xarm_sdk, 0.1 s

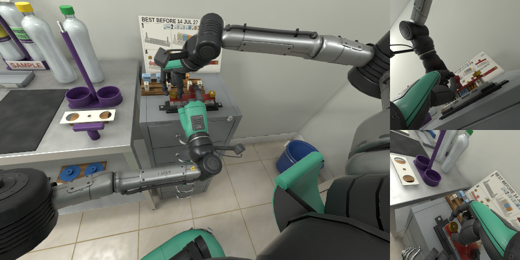R 524 -212 923, 1 0 -100, 98 19 1, 12, tips 3 27 125, 27 64 126, 6 45 70, -10 41 63, -21 41 56. L 474 -256 895, 86 -25 -45, -44 10 -89, 0, tips 32 -78 94, 29 -110 121, 6 -40 64, -10 -37 59, -22 -38 55. Base. Head -31 40. Camera 157 -43 1223, 51 -40 -76, -50 -86 10
right.set_servo_cartesian([523.8, -212.0, 923.5, 179.4, 0.1, 100.8])
right.set_gripper_position(107)
right.move_thumb(2.9, 27.4, 125.0)
right.move_index(27.2, 63.9, 125.9)
right.move_middle(6.4, 45.1, 70.0)
right.move_ring(-10.1, 40.8, 62.7)
right.move_little(-21.3, 40.8, 55.8)
left.set_servo_cartesian([474.5, -255.7, 894.8, -116.8, -1.3, -105.6])
left.set_gripper_position(0)
left.move_thumb(32.4, -78.4, 94.2)
left.move_index(28.9, -109.8, 121.0)
left.move_middle(5.7, -40.1, 63.7)
left.move_ring(-10.0, -37.5, 59.2)
left.move_little(-21.8, -37.6, 54.8)
base.move(0.0, 0.0, 0.0)
head.move(-31.0, 40.0)

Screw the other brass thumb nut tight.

right.set_servo_cartesian([524.8, -212.5, 922.8, 179.5, 0.1, 100.8])
right.set_gripper_position(0)
right.move_thumb(3.2, 38.0, 124.0)
right.move_index(27.9, 54.4, 124.4)
right.move_middle(6.3, 45.0, 69.6)
right.move_ring(-10.1, 40.8, 63.0)
right.move_little(-21.2, 40.9, 55.3)
left.set_servo_cartesian([475.4, -255.5, 886.6, -118.1, -0.7, -105.6])
left.move_thumb(32.4, -78.4, 94.0)
left.move_index(26.3, -85.6, 126.0)
left.move_middle(5.7, -40.2, 64.0)
left.move_ring(-10.1, -37.3, 59.2)
left.move_little(-21.9, -37.4, 55.6)
head.move(-30.9, 39.9)
